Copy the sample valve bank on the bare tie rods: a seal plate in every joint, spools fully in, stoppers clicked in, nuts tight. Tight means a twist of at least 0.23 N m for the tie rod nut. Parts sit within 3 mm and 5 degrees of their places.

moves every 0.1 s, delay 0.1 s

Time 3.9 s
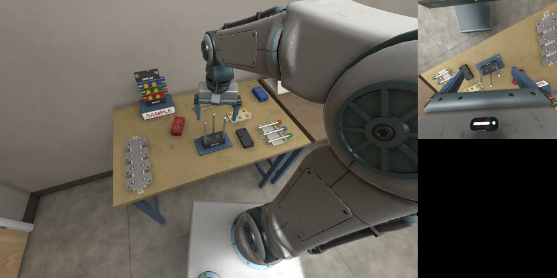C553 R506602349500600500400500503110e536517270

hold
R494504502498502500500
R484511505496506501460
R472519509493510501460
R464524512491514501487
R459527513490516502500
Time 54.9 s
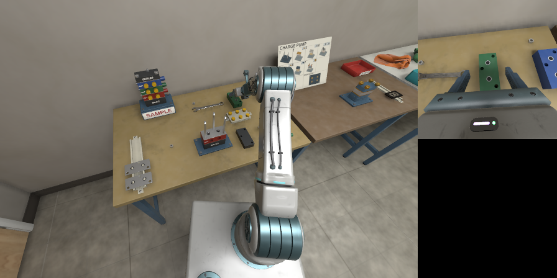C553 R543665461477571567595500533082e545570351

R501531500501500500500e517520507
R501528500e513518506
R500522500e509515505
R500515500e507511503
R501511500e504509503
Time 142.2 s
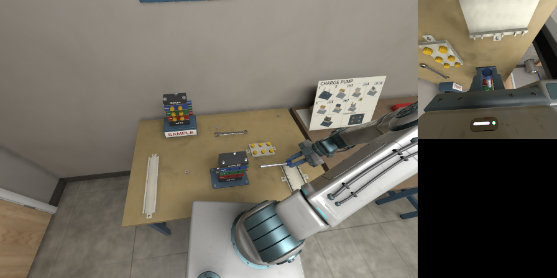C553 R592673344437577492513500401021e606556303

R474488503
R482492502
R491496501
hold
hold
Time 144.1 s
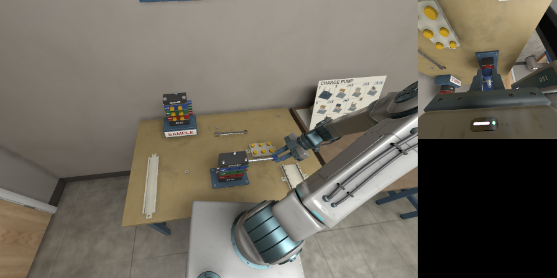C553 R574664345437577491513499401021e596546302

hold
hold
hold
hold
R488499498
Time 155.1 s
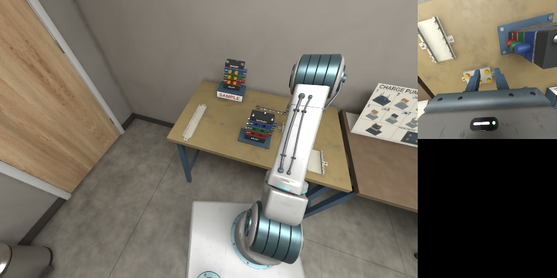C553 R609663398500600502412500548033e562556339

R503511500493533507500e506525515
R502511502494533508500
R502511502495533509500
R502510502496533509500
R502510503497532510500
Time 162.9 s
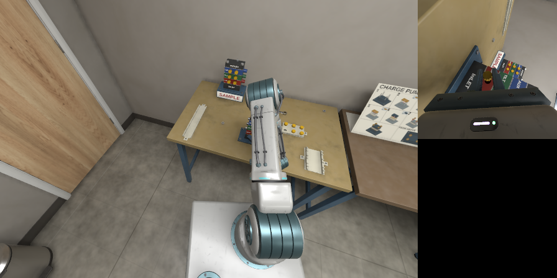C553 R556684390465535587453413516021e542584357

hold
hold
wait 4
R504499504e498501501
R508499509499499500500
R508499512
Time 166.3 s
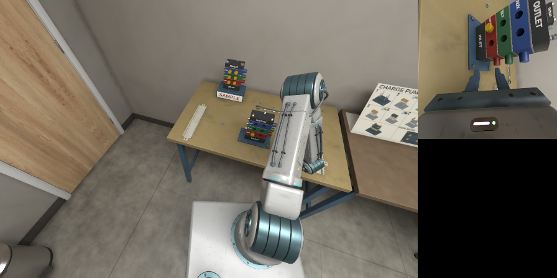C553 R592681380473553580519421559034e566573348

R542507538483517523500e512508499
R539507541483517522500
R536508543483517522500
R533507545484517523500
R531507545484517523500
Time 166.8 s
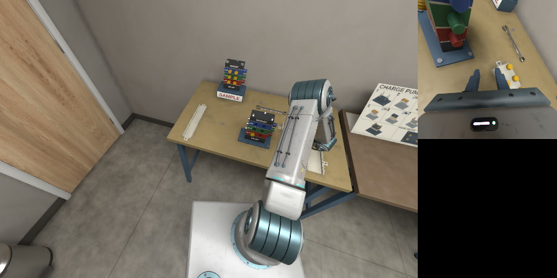C553 R613685400471565570563458565034e573578347

R529505542485516520500e516533504
R524504537487514518500e514534503
R517503529490511514500e513530501
R512502521493508510500e511524500
R507501513496505506500
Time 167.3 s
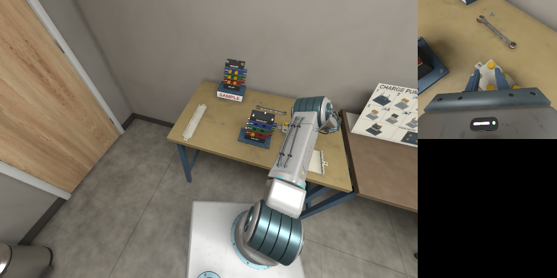C553 R626687419465571561585496553034e582593348

R502500506
hold
hold
hold
R496507506
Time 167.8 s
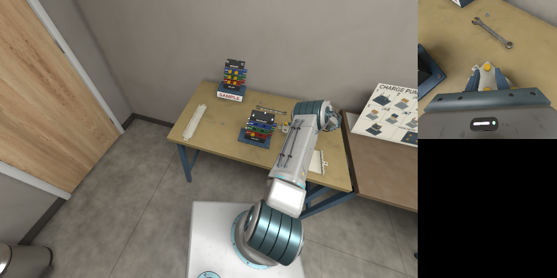C553 R627687421465571561586500550034e584597348

R493514512
R491518515
R491516514
R493513511
R495509509
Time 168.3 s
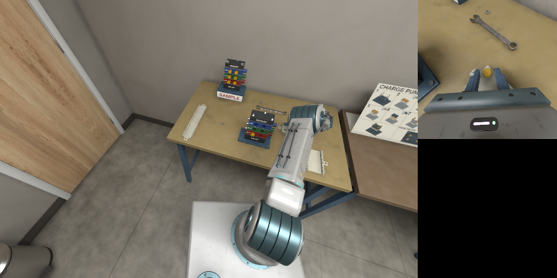C553 R623694427465571561586500550034e583603349

R497505505
hold
hold
R500500499500500500466
hold
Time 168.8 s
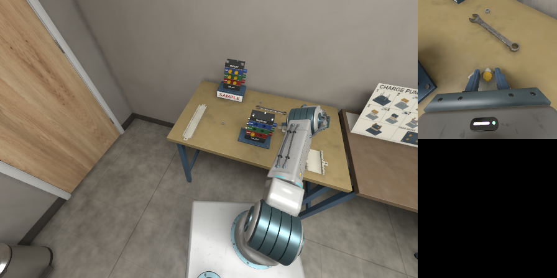C553 R622696429465571561586500550034e583606350

R500500500
hold
hold
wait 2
R499488497501499499500
R497477492502496496500
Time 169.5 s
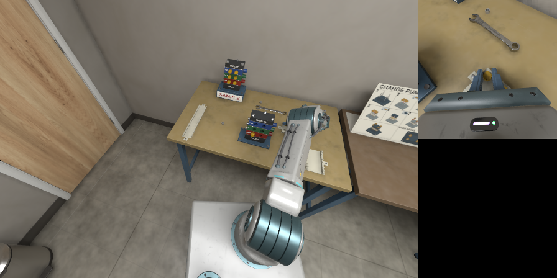C553 R622696429465571561586500550020e583606350

R491473477505489487500e481459504
R486478464507483480500
R482482458508480476500
R480484457509479475500
R479485457509479474500e474459495
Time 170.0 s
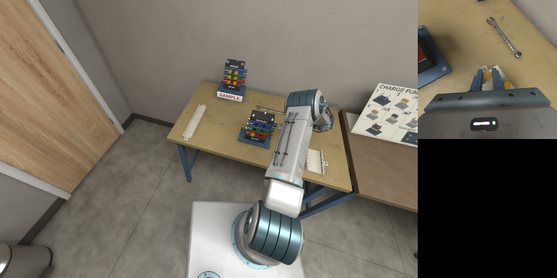C553 R618685416470573561571474565020e574586350

R478487457509479474500e474464494
R476488458509479475500e475469494
R474490459509479475500
R472491461509478475500
R470493462509479474500
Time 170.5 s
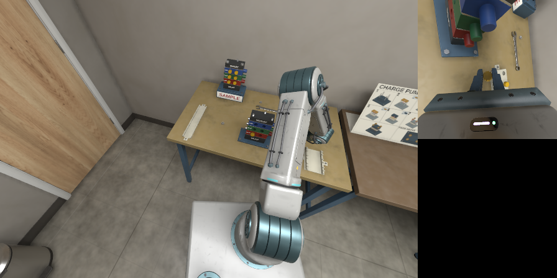C553 R606678395480573565524439576020e561568347

R467495464509479474500
R463497468509479475500e470495502
R460502477509479475500
R457508486509479475500
R458513500509479475500
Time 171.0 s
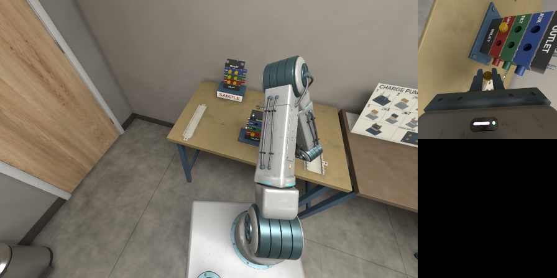C553 R588676378487569571467430563020e547562347

R462516511509480476500
R469517519508483479500
R477515520507486482500
R485511517505489487500
R491508513504492491500
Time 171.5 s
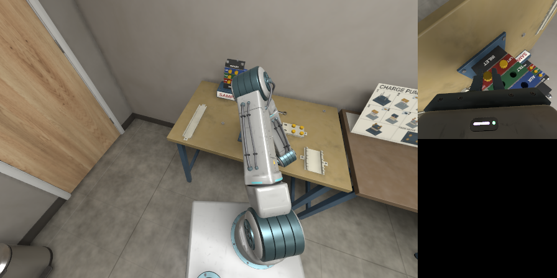C553 R570683383489563577425444535020e528574353

R495504507502496495500
hold
hold
hold
hold
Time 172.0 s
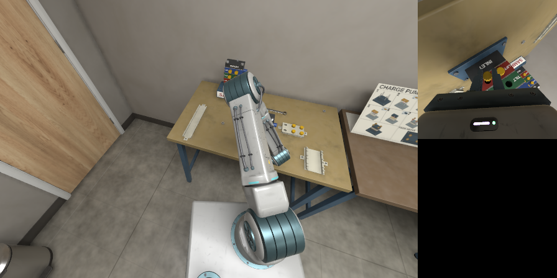C553 R568686386489561578418450528020e524578354

hold
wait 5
R504498506499500500500
R507497511499499501500
R508498513499499501500
R505499511
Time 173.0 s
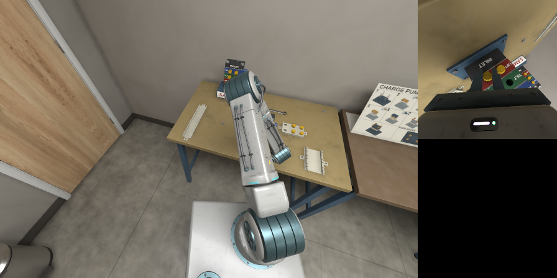C553 R569685388488562578418450528020e525577354

R503500511
R503500509
R503500509
R502500507
R500500503
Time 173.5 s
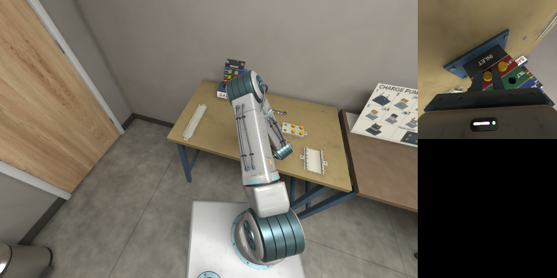C553 R571685392488563577418450528020e527577354

R499499498
R498499497
hold
hold
R499500497500500500510
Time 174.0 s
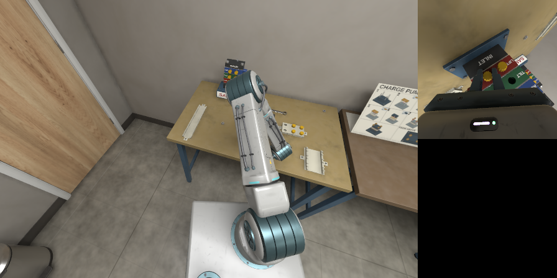C553 R570685391488562577418450528021e526577353

R499499497500500500508
hold
hold
R499501493499501501500
R498501481498502503500
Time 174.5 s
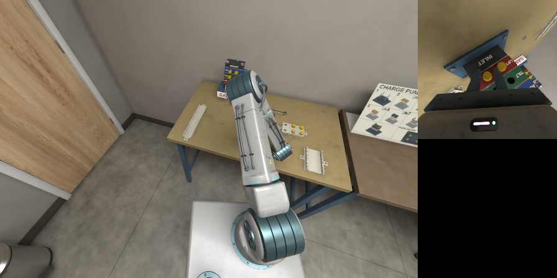C553 R570685390488562577418450528029e526576354

R504501471497507509500
R517501468494514517500
R530501473491519523505
R537502482490521525500e545490496
R539502493491521525500
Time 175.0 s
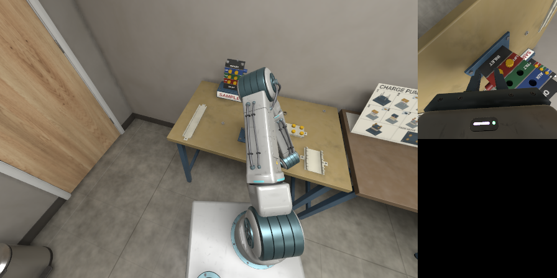C553 R576685378488566574437437546034e537573353

R540502503491520525500
R540501511490520525500
R538501516490521525500
R536501520490521524500
R535501523490521524500e527506495
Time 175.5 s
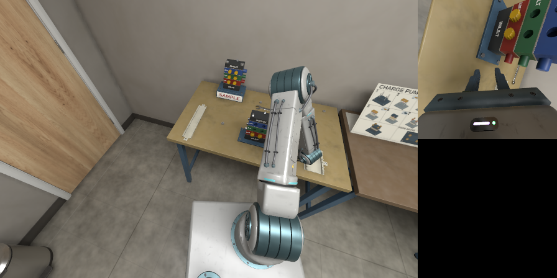C553 R596687380484572567490431571034e558570349

R535501524490521525500e526510496
R533501525491521525500e526514497
R533500525491521525500e527517497
R533500526491521525500e525520498
R533500525491521525500
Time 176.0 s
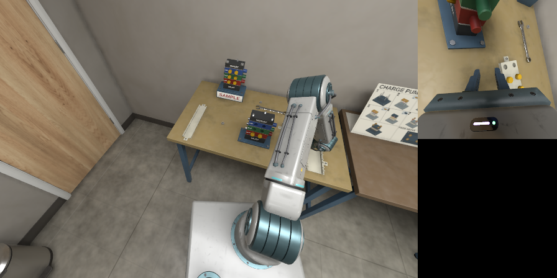C553 R613687392475574562544452576034e572575347

R533501524491521524500
R531500520491520522500
R527500517493517519500
R522499513495513515500
R517500508496510511500
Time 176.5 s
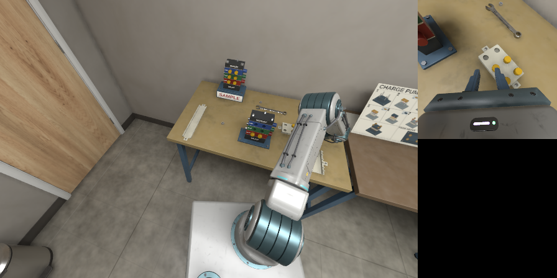C553 R629687403466572560580489558034e585588345

R510500504498506507500
R504500502
R501500500500501501500
hold
hold
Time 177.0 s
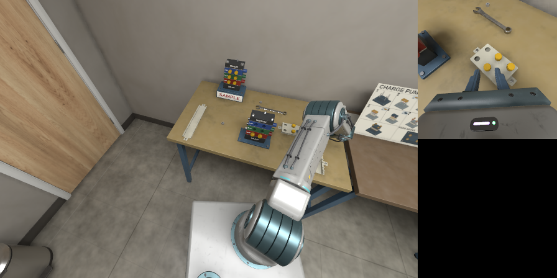C553 R634687406464571561586500551034e590593343

hold
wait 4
R496507506
R492513512
R490517515
R491516514e494516507
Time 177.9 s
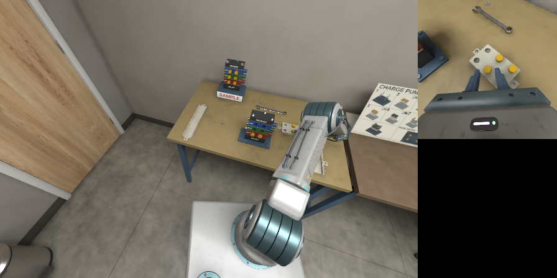C553 R632691409464571561586500550034e589595344

R493514511
R495511508
R497505505
hold
hold
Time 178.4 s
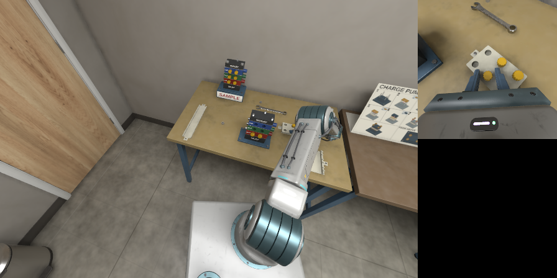C553 R630696413464571561586500550034e588601346

R500500500500500500466
hold
hold
hold
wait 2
R498489497501498498500
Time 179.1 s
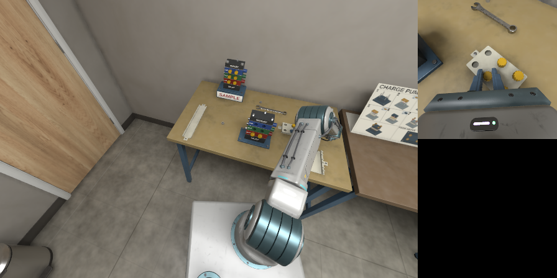C553 R630696413464571561586500550020e588601346

R494479492502496495500
R482477479505490487500
R472482468507483479500
R466486464508479476500e469455502
R465486464509479475500e468459500
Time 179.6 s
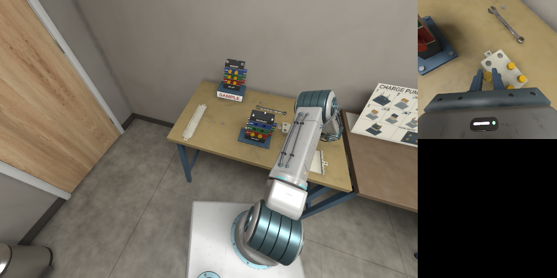C553 R622688404469573561574478563021e581586347

R465485464509479475500
R464484466509479475500
R463484468509478475500
R462484469509479474500
R461483471509479474500e465474494
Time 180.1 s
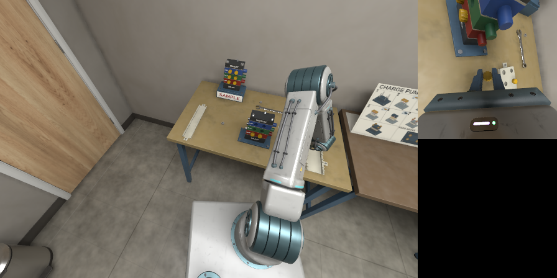C553 R603680387479574564529442576021e566566345

R458483474509479475500e463478495
R456485478509479475500e462482495
R455486483509479475500e460486496
R452490491509479475500
R451494501510479475500
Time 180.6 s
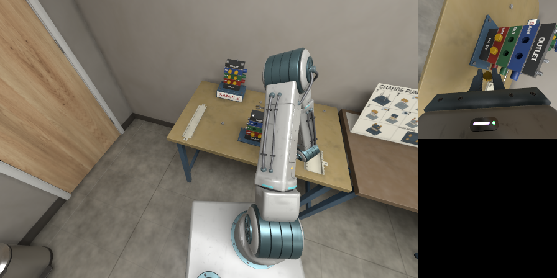C553 R581672375487570570472430565021e546555342

R454501513510479475500
R460506523509480476500
R469510528508483479500
R478510527507486482500
R486509521505489487500
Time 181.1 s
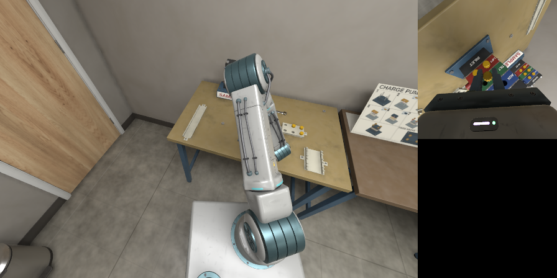C553 R561674384489563577427443537021e523560344

R492506515503492491500
R496504508502496496500
hold
hold
hold
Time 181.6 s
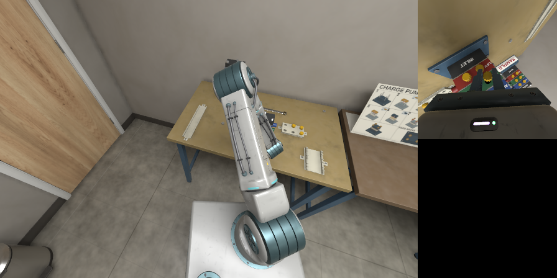C553 R558676390489561578418450527021e516566347

hold
hold
R500500499
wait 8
R504498505499500500500
R508497511498499500500
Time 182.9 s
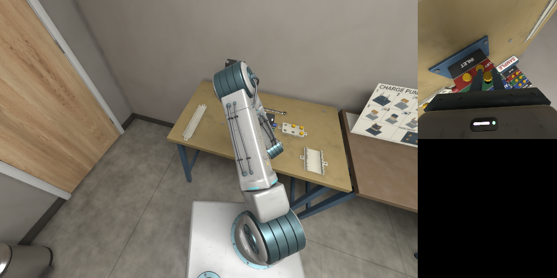C553 R558676389489561578418450528021e516566347

R508497514
R506499513
R504499511
R503500510
R503499509
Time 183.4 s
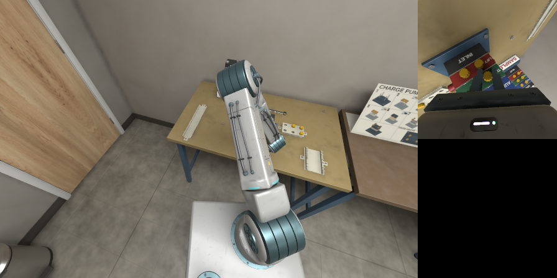C553 R561675395488563577418450528021e519565347

R502500507
R501500502
R499500497
R499500496
hold
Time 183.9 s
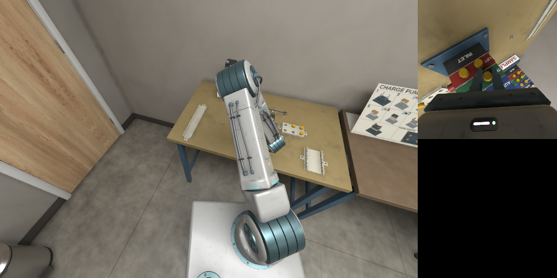C553 R560675394488562577418450528021e518565346

hold
R500500497499500501510
R500500497499500501508
hold
hold
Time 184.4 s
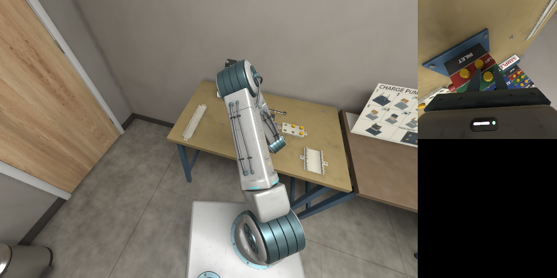C553 R560675394488563577418450528029e518565347

R498499493
R497498480499502502500
R504493468497507508500
R518487461494514516500
R533485463492518522505
